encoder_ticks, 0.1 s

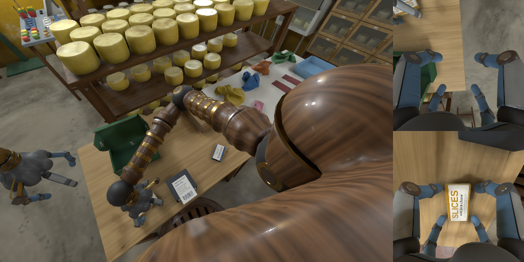R joints 4 69 -114 121 59 -82 -24, 303 129 20, 0 0 -100, -84 55 0, 109, tips 0 -65 179, 64 0 179, 0 64 179, -64 0 179. L joints 69 109 -109 129 94 -63 8, 514 344 228, 0 -1 -100, -67 75 -1, 108, tips 0 64 178, 64 0 179, 0 -64 179, -64 0 179. Torso joints 373. Base. Camera 95 -34 815, 46 -29 -84, -53 -85 0
2094,2830,751,3421,2719,1116,1780,109,0,-65,179,64,0,179,0,64,179,-64,0,179,2837,3291,807,3520,3115,1331,2135,108,0,64,178,64,0,179,0,-64,179,-64,0,179,373,0,0,2048

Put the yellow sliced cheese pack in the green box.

2094,2830,751,3421,2719,1116,1781,100,0,-60,178,59,0,179,0,59,179,-59,0,179,2837,3291,807,3520,3115,1331,2135,109,0,64,179,64,0,179,0,-64,179,-65,0,179,373,0,0,2048
